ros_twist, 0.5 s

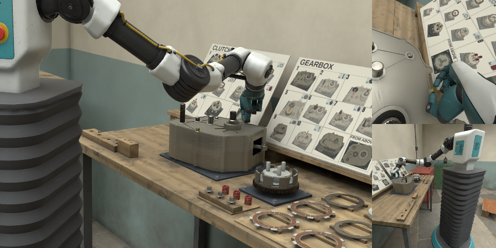R 502 -542 118, 0 0 -100, 97 26 0, 5, tips 18 32 106, 18 62 108, 6 43 74, -10 40 66, -22 40 58. Base. Camera -1283 -744 534, 95 21 -23, 22 -97 3

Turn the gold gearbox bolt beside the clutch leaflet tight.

twist: {linear: {x: 0.001, y: 0.001, z: 0.000}, angular: {x: -0.01, y: 0.00, z: 0.01}}
gripper: {position: 0.000}
thumb: {thumb_x: 0.000, thumb_y: 0.008, thumb_z: 0.001}
index: {index_x: -0.001, index_y: -0.008, index_z: 0.000}
middle: {middle_x: 0.000, middle_y: 0.000, middle_z: 0.000}
ring: {ring_x: 0.000, ring_y: 0.000, ring_z: 0.000}
little: {little_x: 0.001, little_y: -0.002, little_z: 0.002}
cmd_vel: {linear: {x: 0.000, y: 0.000}, angular: {z: 0.000}}
